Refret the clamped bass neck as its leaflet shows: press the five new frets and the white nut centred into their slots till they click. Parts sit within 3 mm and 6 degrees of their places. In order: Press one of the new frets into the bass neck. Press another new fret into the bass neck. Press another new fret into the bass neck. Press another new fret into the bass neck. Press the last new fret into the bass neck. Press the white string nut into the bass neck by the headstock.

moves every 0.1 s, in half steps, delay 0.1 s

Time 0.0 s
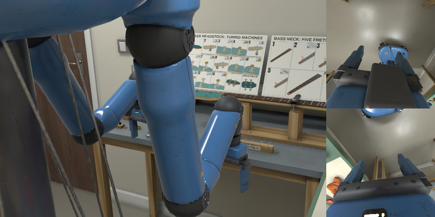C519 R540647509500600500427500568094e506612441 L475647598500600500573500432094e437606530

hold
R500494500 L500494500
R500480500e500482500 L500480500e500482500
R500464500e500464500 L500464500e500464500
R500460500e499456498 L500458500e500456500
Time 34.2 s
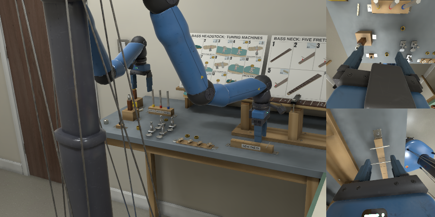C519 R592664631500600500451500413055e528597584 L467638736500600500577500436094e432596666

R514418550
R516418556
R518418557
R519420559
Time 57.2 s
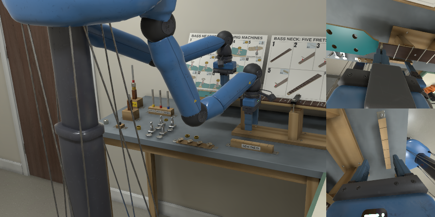C519 R585656641500600500450500413068e522622597 L565631693500600500586500450004e489581670

L498512499
L498512499
L500508500
L502506499
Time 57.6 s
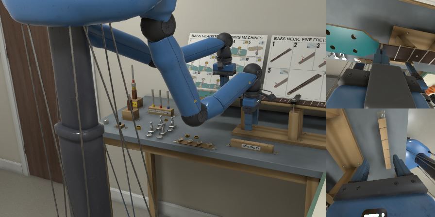C519 R585656641500600500450500413068e522622597 L565633693500600500586500450004e488582670

L503502497
L503504497
L503508497
hold
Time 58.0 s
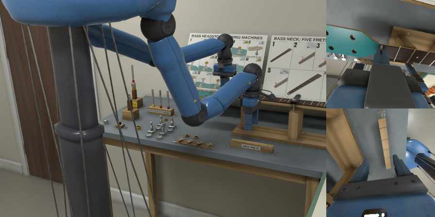C519 R585656641500600500450500413068e522622597 L565634693500600500587500450004e489581670

L501502498500500500500
hold
hold
L501506498
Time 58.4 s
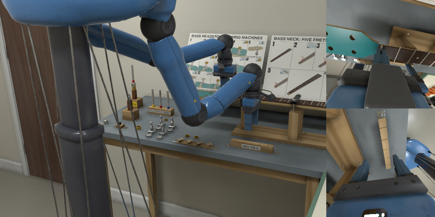C519 R585656641500600500450500413068e522622597 L565634693500600500587500450004e489581670

L500512500
L500516500
L499520498
hold
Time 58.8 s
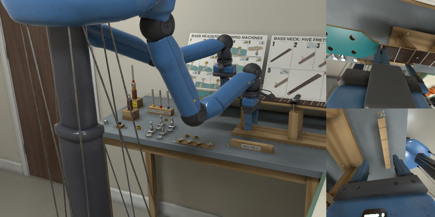C519 R584656640500600500450500413068e522622597 L565635693501600501587500450004e489581670

hold
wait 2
L501506498
L499496498
L499494498
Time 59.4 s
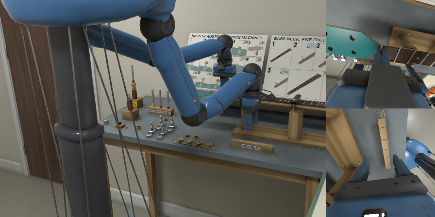C519 R584656641500600500450500413068e522622597 L565635693500600501587500450004e489581670

hold
hold
L501496498500500500536
hold
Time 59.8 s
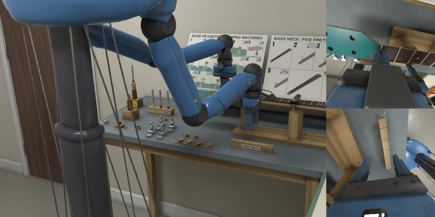C519 R585656641500600500450500413068e523622597 L565635693500600500587500450004e488582670

hold
hold
hold
L498498501
